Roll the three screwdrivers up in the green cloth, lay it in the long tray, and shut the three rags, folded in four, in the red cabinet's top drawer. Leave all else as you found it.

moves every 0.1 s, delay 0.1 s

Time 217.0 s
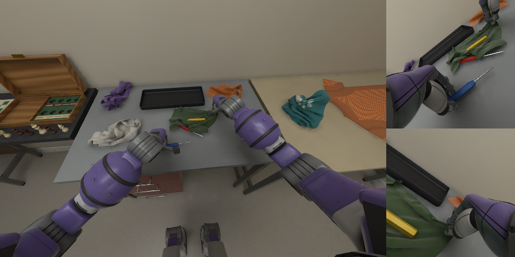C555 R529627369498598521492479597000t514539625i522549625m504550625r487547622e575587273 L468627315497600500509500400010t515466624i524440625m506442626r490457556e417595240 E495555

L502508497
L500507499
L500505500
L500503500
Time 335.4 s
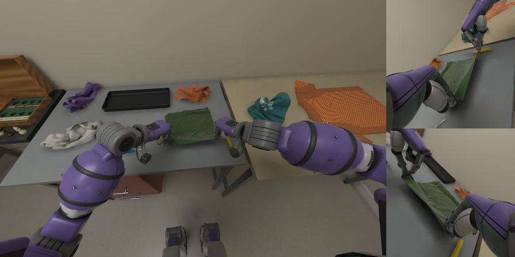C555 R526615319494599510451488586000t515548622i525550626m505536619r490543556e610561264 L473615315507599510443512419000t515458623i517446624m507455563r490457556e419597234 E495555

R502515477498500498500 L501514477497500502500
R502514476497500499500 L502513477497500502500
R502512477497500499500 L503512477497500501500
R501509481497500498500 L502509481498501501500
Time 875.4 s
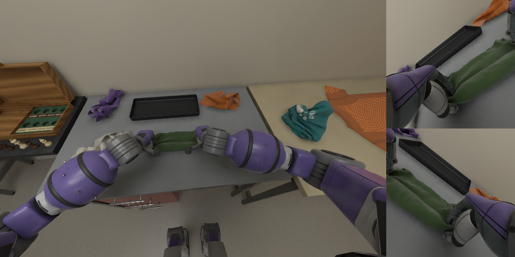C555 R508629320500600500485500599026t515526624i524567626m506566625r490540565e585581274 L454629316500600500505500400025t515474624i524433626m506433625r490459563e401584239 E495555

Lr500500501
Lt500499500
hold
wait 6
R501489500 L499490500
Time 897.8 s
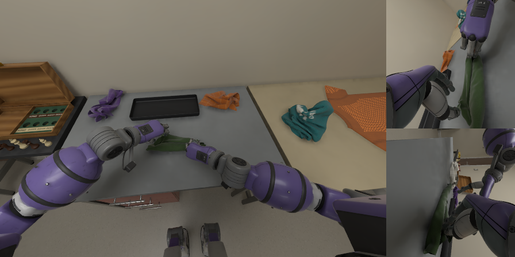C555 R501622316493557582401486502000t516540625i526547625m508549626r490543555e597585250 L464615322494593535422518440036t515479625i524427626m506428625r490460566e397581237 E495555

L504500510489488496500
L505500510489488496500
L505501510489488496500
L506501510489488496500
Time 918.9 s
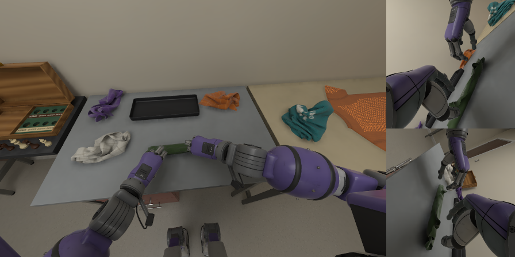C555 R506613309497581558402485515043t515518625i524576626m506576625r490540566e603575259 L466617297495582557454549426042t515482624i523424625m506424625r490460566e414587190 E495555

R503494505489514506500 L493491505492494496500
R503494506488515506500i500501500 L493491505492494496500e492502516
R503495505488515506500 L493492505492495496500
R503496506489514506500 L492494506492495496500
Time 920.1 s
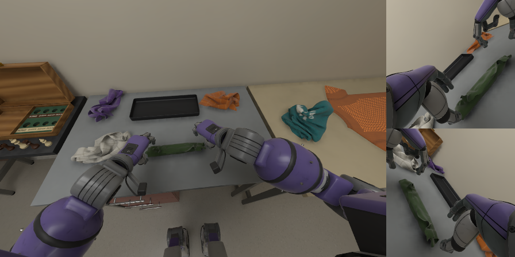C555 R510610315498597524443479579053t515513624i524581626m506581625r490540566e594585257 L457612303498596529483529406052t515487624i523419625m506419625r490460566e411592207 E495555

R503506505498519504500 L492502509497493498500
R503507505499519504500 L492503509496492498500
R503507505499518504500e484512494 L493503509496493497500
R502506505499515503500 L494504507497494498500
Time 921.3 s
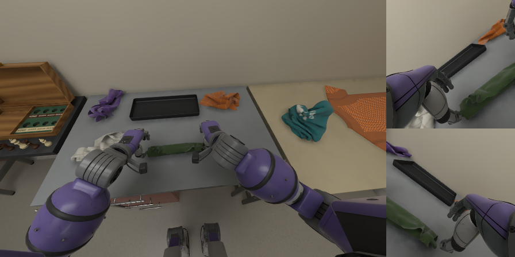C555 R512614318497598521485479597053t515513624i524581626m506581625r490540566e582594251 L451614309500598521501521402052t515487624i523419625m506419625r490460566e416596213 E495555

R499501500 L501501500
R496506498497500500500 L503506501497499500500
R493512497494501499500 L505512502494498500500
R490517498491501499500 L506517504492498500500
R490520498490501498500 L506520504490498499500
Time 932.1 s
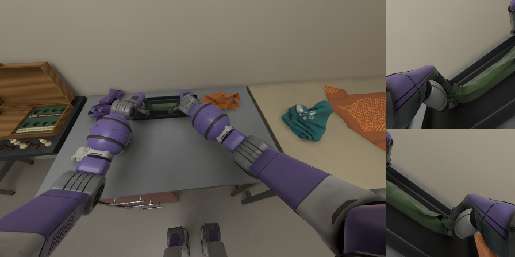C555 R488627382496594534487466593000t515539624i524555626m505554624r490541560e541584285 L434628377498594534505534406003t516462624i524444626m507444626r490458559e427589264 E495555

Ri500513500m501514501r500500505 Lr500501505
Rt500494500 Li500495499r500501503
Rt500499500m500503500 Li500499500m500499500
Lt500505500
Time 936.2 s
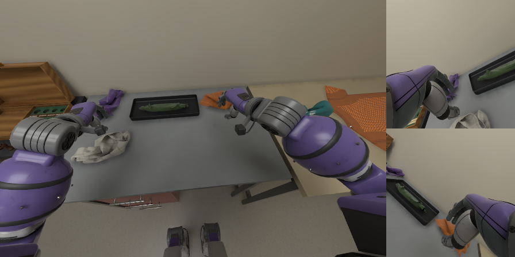C555 R529589335487593535469462587034t515522624i524571626m506571625r490541566e604576256 L415594324491595529531531410034t515478625i524429625m507429625r490460566e407591224 E495555

L470515490494486497500
L470515490494486497500
L470516490494486497500
L470515490494486498500
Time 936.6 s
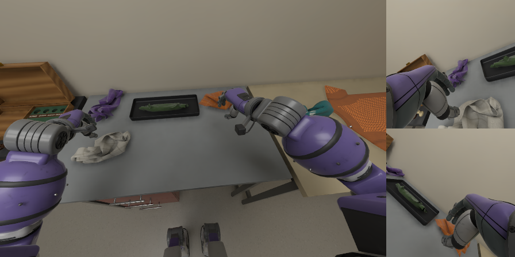C555 R529589335487593535469462587034t515522624i524571626m506571625r490541566e604576256 L403600319491598519550521416034t515478625i524429625m507429625r490460566e407591222 E495555

L475512492495488498500
L483508494496492498500
L491505497498495499500
L497502499
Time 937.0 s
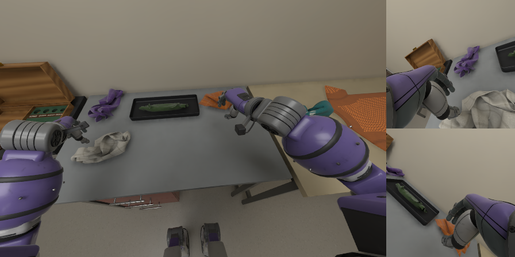C555 R530589335487593535469462587034t515522624i524571626m506571625r490541566e604576256 L393605316492599511563514424034t515478625i524429625m507429625r490460566e408592222 E495555

hold
hold
L503501497503501502500t500495499i500505500m500504500
L506502493507502503500e504501479
L508503490511503504500t500498500i500501500m500500501
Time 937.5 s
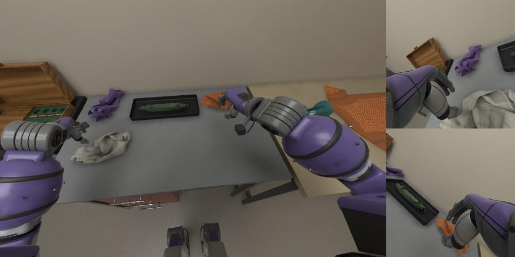C555 R530589335487593535469462587034t515522624i524571626m506571625r490541566e604576256 L393606315490599513563516424032t515477625i524430625m507430625r490460566e408592221 E495555

L508504490513504505500t500494499i500502500m500501500r500500499
L508506491514504505500t500499500i500501500m500502500r500499500
L507507493514504505500t500496499i500503499m500503499
L506507494514504505500t500502501i500501500m500501500r500500501
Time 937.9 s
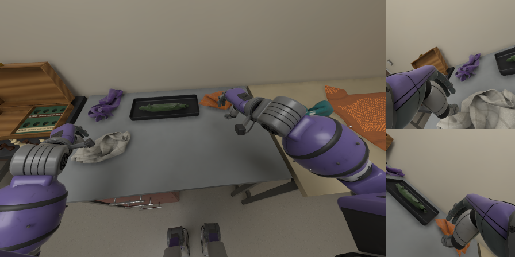C555 R529589335487593535469462587034t515522624i524571626m506571625r490541566e604576256 L397607312485594530558533425023t515471624i524433625m507432625r490460566e413593207 E495555

L505508495514504506500
L504509496514504506500i500499500
L503509496515504505500
L502510497515504505500
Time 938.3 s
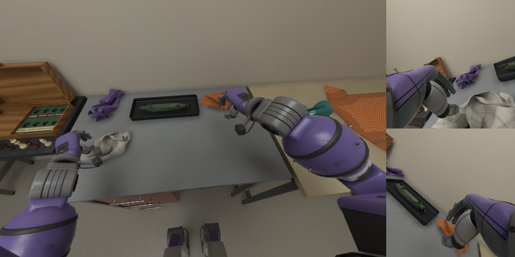C555 R530589335487593535469462587034t515522624i524571626m506571625r490541566e604576256 L399610311480585550550552431024t515473625i524434625m507433625r490460567e424594195 E495555

L501510498514504505500
L501511501509503503500
L500510504504501502500
L498511509
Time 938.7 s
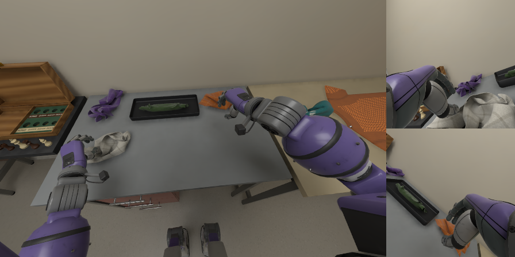C555 R530589335487593535469462587034t515522624i524571626m506571625r490541566e604576256 L399614310479573565543567439024t515473625i524434625m507433625r490460567e435596191 E495555

L496512511501500500500
L496510511
L497507508
L499503505
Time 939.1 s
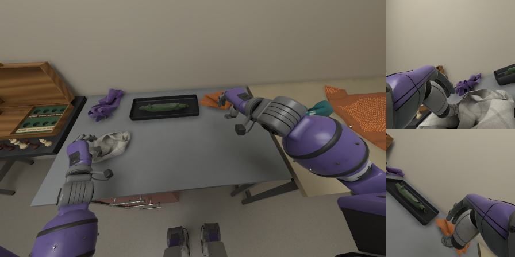C555 R530589335487593535469462587034t515522624i524571626m506571625r490541566e604576256 L398618314478572566542568440024t515473625i524434625m507433625r490460567e437599196 E495555

hold
hold
hold
L498502500
L497504501
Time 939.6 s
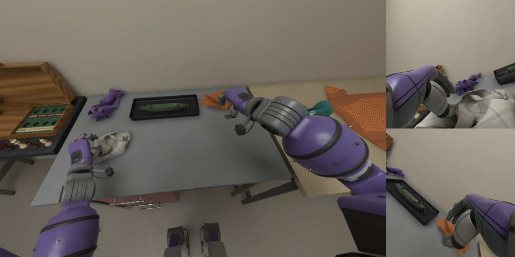C555 R529589335487593535469462587034t515522624i524571626m506571625r490541566e604576256 L397619316478572566542568440024t515473625i524434625m507433625r490460567e437599197 E495555

L496505502
L496506502
L497507503
L498507504
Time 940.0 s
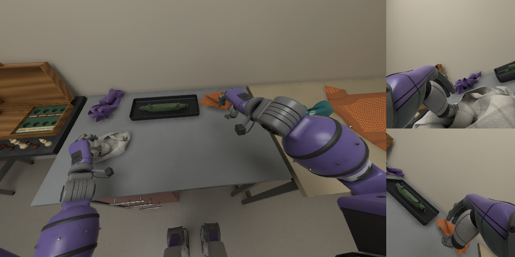C555 R530589335487593535469462587034t515522624i524571626m506571625r490541566e604576256 L396621316478571566542568440024t515473625i524434625m507433625r490460567e437599198 E495555

L498506505
L498505506
L498504506
L499503505
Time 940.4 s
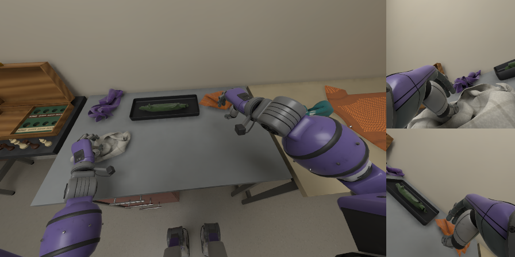C555 R530589335487593535469462587034t515522624i524571626m506571625r490541566e604576256 L395624319478571566542568440024t515473625i524434625m507433625r490460567e438600201 E495555

hold
hold
hold
L499502500
L498504501
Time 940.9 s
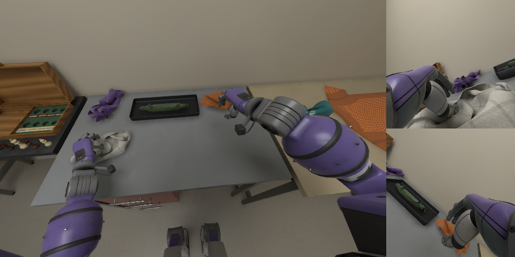C555 R530589335487593535469462587034t515522624i524571626m506571625r490541566e604576256 L395625320478572566542568440024t515473625i524434625m507433625r490460567e437601202 E495555

L498504502
L498503503
L498501505t500500499
L498500506
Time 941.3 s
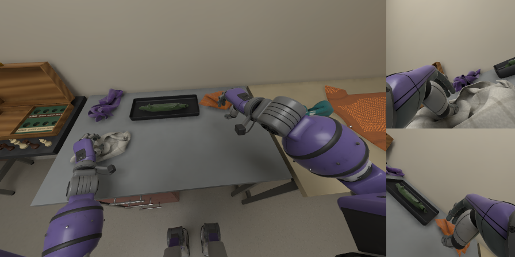C555 R530589335487593535469462587034t515522624i524571626m506571625r490541566e604576256 L394626320478572566542568440024t515473625i524434625m507433625r490460567e437601203 E495555

L499500506
L499501504
hold
L500500501
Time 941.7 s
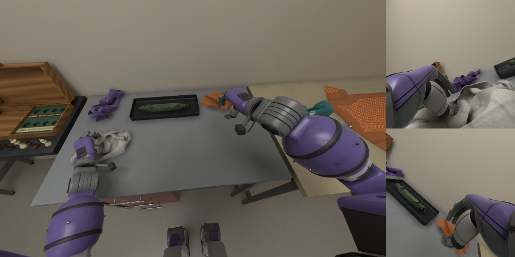C555 R530589335487593535469462587034t515522624i524571626m506571625r490541566e604576256 L393626323478572566542568440024t515473624i524434625m507433625r490460567e437602206 E495555

hold
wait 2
L500500501
L499501502
L499501503
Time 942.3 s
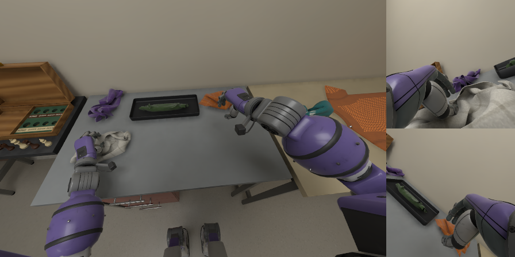C555 R530589335487593535469462587034t515522624i524571626m506571625r490541566e604576256 L393626323478572566542568440024t515473624i524434625m507433625r490460567e437602206 E495555

L499501504
L499501504
L499501503
hold
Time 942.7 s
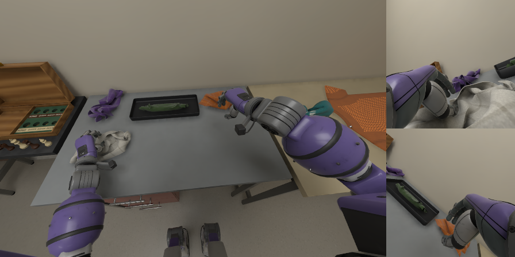C555 R530589335487593535469462587034t515522624i524571626m506571625r490541566e604576256 L393627325478572566542568440024t515473624i524434625m507433625r490460567e436602208 E495555

hold
L500500500
hold
Lt500499500i500501500m500503500
Lt500497500i500504500m500505500
Lm500505500
Lt500497500i500504500m500505500
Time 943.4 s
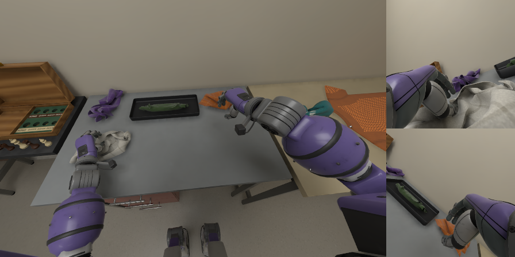C555 R530589335487593535469462587034t515522624i524571626m506571625r490541566e604576256 L393627325478572566542568440019t515471624i524436625m507437625r490460567e436602208 E495555

Lt500497500i500504500m500505500
Li500504500m500505500
Lt500497500i500504500m500505500
Lt500497500i500504500m500505500
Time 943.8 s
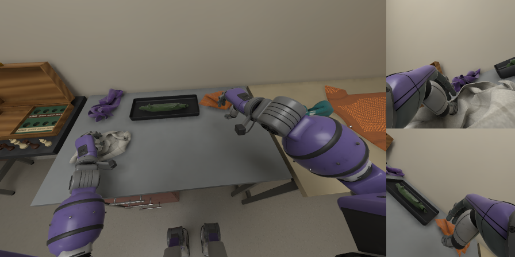C555 R530589335487593535469462587034t515522624i524571626m506571625r490541566e604576256 L393627325478572566542568440011t515468624i524441625m507443625r490460567e436602208 E495555

Lt500497500i500504500m500505500
Lt500497500i500504500m500505500
Lt500497500i500504500m500505500
Lt500497501i500505500m500505500
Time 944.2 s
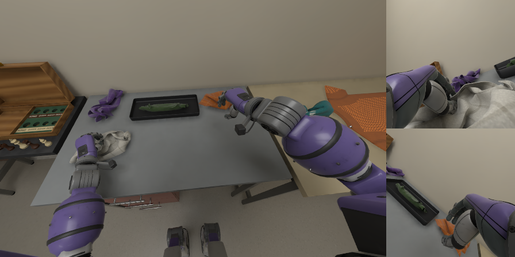C555 R530589335487593535469462587034t515522624i524571626m506571625r490541566e604576256 L393627325478572566542568440001t515464624i524446625m507449626r490460567e436602208 E495555

Lt500496501i500505500
Lt500494500i500505499
Lt500492499i499505498
Lt500490497m499505497r500500499
Lt501480493i497508497m498510494r500500497
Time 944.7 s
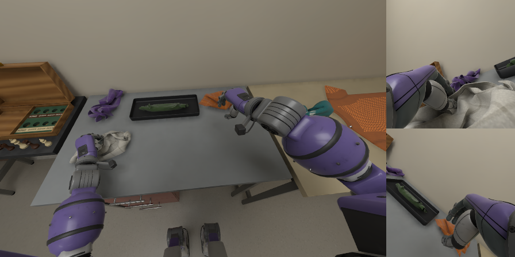C555 R530589335487593535469462587034t515522624i524571626m506571625r490541566e604576256 L393627325478572566542568440000t515463626i525450625m507450627r490460567e436602208 E495555

Lt503471487i495513495m497515491
Lt503468485i495514494m498516490r500500497
Li496515493m498511493r500500497
Lr500500497
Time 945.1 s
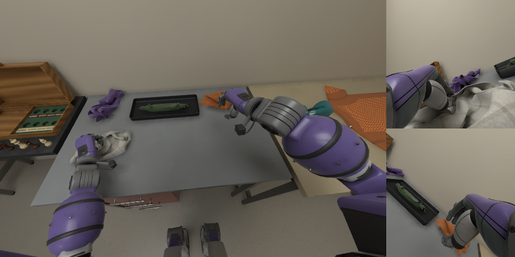C555 R530589335487593535469462587034t515522624i524571626m506571625r490541566e604576256 L393627325478572566542568440000t515458624i521450625m506457624r490460563e436602208 E495555

Lr500500497
Lt503473487r500500497
hold
Lr500499497
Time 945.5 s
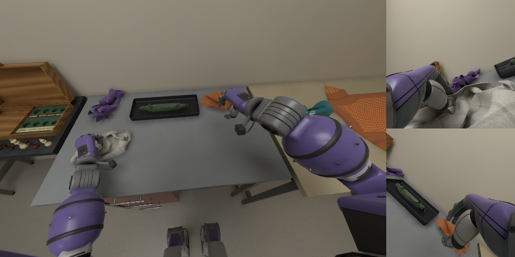C555 R530589335487593535469462587034t515522624i524571626m506571625r490541566e604576256 L393627325478572566542568440000t516458624i523450626m506457623r490460559e436602208 E495555

hold
hold
L500497499r500499499
L501493498
L502489497r500498499
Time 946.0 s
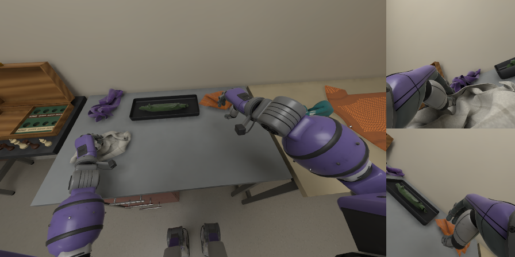C555 R530589335487593535469462587034t515522624i524571626m506571625r490541566e604576256 L393626325478572566542568440000t516458624i523450626m506457623r490458556e436602208 E495555

L502486496
L503483496
L503482497
L504480499499501500500
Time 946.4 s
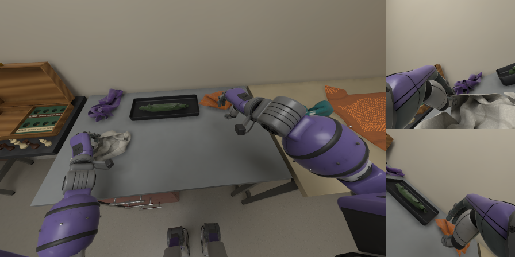C555 R530589335487593535469462587034t515522624i524571626m506571625r490541566e604576256 L394620323478572566542568440000t516458624i523450626m506457623r490456555e434601205 E495555

L505479500498502501500e480493494
L506476500497504502500e472489494
L508473501496506503500e465485495
L510471502495507504500e463483498
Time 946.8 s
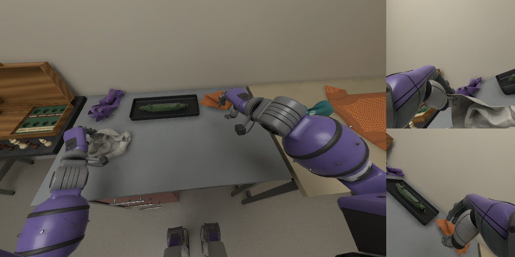C555 R529589335487593535469462587034t515522624i524571626m506571625r490541566e604576256 L396610323479573565538567436000t516458624i523450626m506457623r490456555e426598202 E495555

L512471502495507504500e464482501
L514469502495507504500
L515469502495507503500
L516471502495507502500
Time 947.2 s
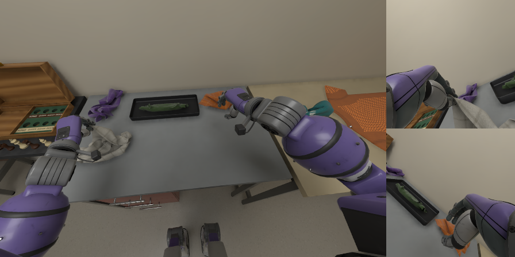C555 R530589335487593535469462587034t515522624i524571626m506571625r490541566e604576256 L402597324481577561528564428000t516457624i523450626m506457623r490456555e411590202 E495555

L516472502495507502500
L516474504496507501500
L517474506496507500500
L518475507496507499500
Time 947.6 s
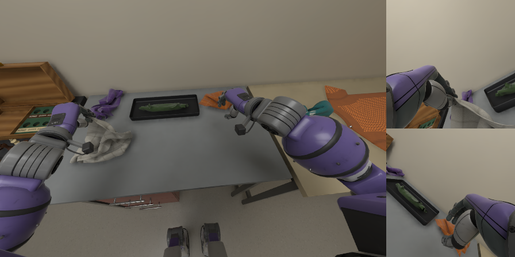C555 R530589335487593535469462587034t515522624i524571626m506571625r490541566e604576256 L409586325485580558519559422000t516457624i523450626m506457623r490456555e400583207 E495555

L518477508497507499500
L520477509497508499500
L520478510497507499500e483482527
L517482509497506499500e487485524
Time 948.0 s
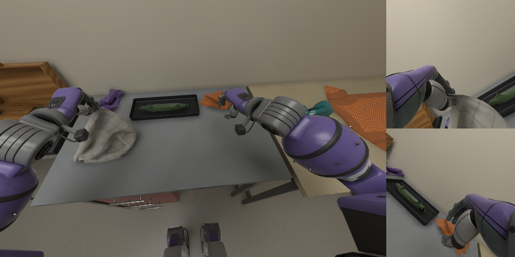C555 R530589335487593535469462587034t515522624i524571626m506571625r490541566e604576256 L417576328492583555511555417000t516457624i523450626m506457623r490456555e392577217 E495555

L512488506498504499500
L506493503
L502497501500501500500
hold
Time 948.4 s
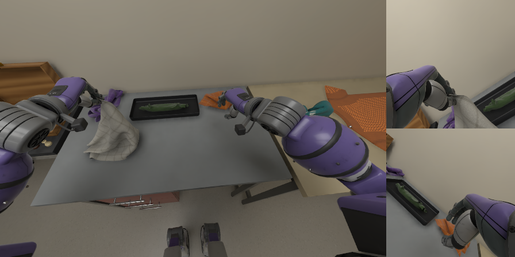C555 R529589335487593535469462587034t515522624i524571626m506571625r490541566e604576256 L422572330495585553508553416000t516457624i523450626m506457623r490456555e388573225 E495555

L500500500
hold
hold
hold
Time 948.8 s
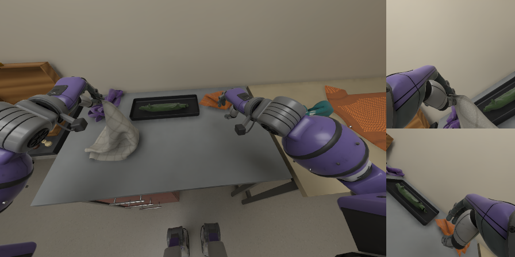C555 R529589335487593535469462587034t515522624i524571626m506571625r490541566e604576256 L422572330495585553507553416000t516457624i523450626m506457623r490456555e388572225 E495555

hold
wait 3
R500500498500502503500t500503500i500496499m500498500 L504495501500501500500
R501500497500505507500t500502500i500498500m500499500 L508488502500502500500
R502501495499507510500t501509498i499495499m500496499r500500499 L511483502501502500500
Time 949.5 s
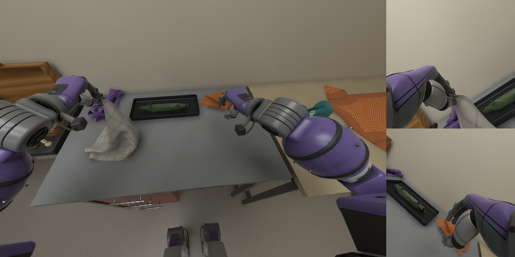C555 R530589334485592536472461588031t515524624i524569625m506570625r490541566e604576255 L423570331496585553506553416000t516457624i523450626m506457623r490456555e388572226 E495555

R502501494499509512500t500502500i500499500m500497500r500499500 L514480503502503500500
R502500494500510513500t500506499i500497499 L516479503502503500500
R502500494500510514500t499498501i500501500m500500501r500500501 L516479503501503500500
R502501494500509514500t500503500i500498500m500499500r500501500 L516480503501503500500
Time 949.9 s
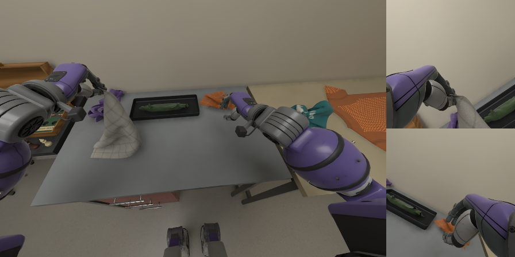C555 R530589332474589538491459591023t515529623i523566625m506567625r490540566e602580249 L429562332498583555503555417000t516457624i523450626m506457623r490456555e388571232 E495555

R502501494500509513500t501509498i500495499m500495498r500500497 L517480503502504500500
R502501494499510513500t500498500i500501500m501500500r500500501 L518481503502504500500
R501501494499510513500i500503501r500500501 L518482504502503500500
R501501493500510514500m500503501 L519482504502503500500
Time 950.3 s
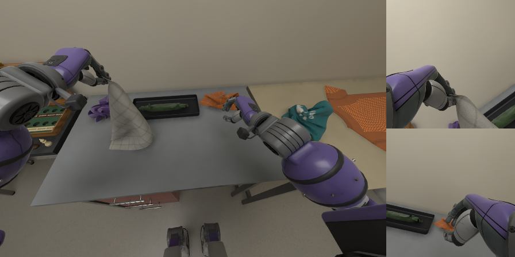C555 R530589329462583541512460591019t515531623i523565624m506566624r490540565e599585240 L436554333500582557499557418000t516457624i523450626m506457623r490456555e389570242 E495555

R501501494500509513500t500497501 L519483504501504500500
R501502494500509513500 L519484503501504500500
R501502494500510513500e483511479 L518485503502503499500
R500501493499510514500e481511478 L520485504502503499500
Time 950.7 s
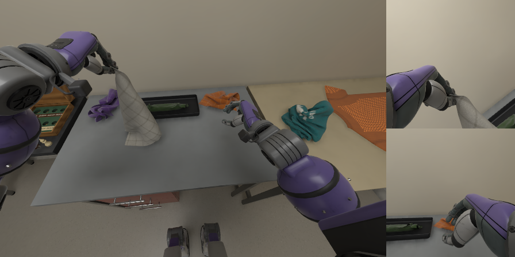C555 R530589327452574547532464588026t515526624i524567626m506568625r490540566e592591230 L445547335503581559495559419000t516457624i523450625m506457623r490456555e392569252 E495555

R500501493499510514500e477512478 L521485504502503500500
R499503493500510513500 L521485504
R498504494500509513500 L521487503501502500500
R497503494500509513500 L522486503502503499500
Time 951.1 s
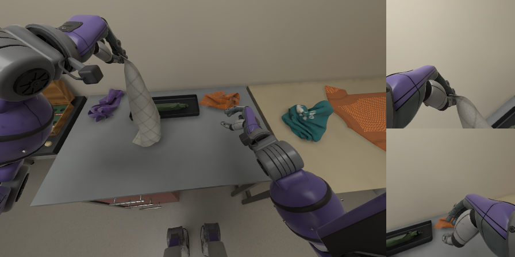C555 R530590324446564554550473582026t515526624i524567626m506568625r490540566e583596220 L453540336505580560493561421000t516457624i523450625m506457623r490456555e398568262 E495555

R496504494499510514500 L523487504502503500500
R495504493499510514500 L523488504502503500500
R495504492500510514500 L524488504501503500500
R495504492500509513500e476500481 L524489504501503499500
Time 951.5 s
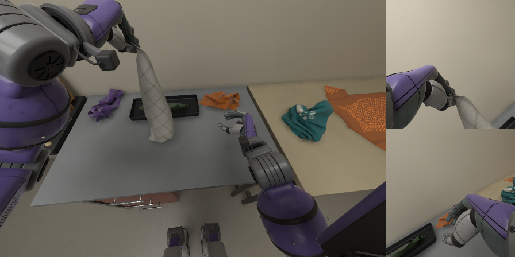C555 R528591322442553562566486574026t515526624i524567626m506568625r490540566e569599211 L463535338508578562489563423000t516457624i523450625m506457623r490456555e405566272 E495555

R496504493499509513500e484498485 L524490504502503499500
R497503494499508510500e488498489 L520492503502503500500
R497502496500505507500e490499492 L514494502
R498501498500503504500e495500496 L507498501
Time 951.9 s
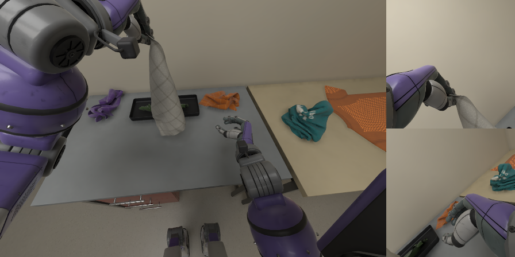C555 R527592319442544569576498565026t515526624i524567626m506568625r490540566e560599204 L472531339511577563487564425000t516457624i523450625m506457623r490456555e412564280 E495555

hold
hold
L500500500
hold
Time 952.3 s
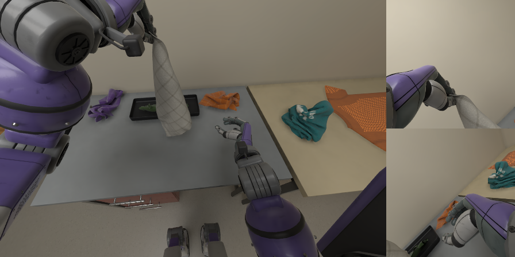C555 R526592319442542570577500564026t515526624i524567626m506568625r490540566e559599203 L474531340511577563487564425000t516457624i523450625m506457623r490456555e413564281 E495555

hold
hold
hold
hold
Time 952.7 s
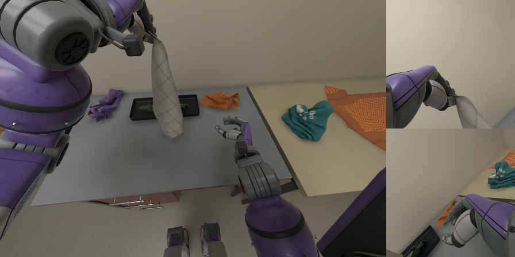C555 R526592319442542570577500564026t515526624i524567626m506568625r490540566e559599203 L474530340511577563487564425000t516457624i523450625m506457623r490456555e413564281 E495555

hold
hold
hold
hold
